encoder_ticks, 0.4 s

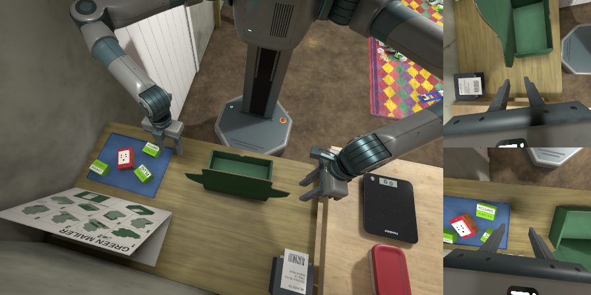R joints 95 42 -104 105 -97 74 -117, 631 -221 117, 14 1 -99, -2 100 0, 65. L joints 102 52 -107 102 -84 65 -33, 649 272 172, 17 -22 -96, -98 -16 -13, 40. Torso joints 726. Base. Camera 897 99 896, -39 -16 -91, -32 95 -3
3128,2526,863,3246,946,2895,722,65,3206,2636,834,3208,1098,2791,1672,40,726,0,0,2048

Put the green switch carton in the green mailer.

3118,2654,832,3232,928,2863,680,86,3208,2636,835,3208,1098,2793,1671,40,724,0,0,2048
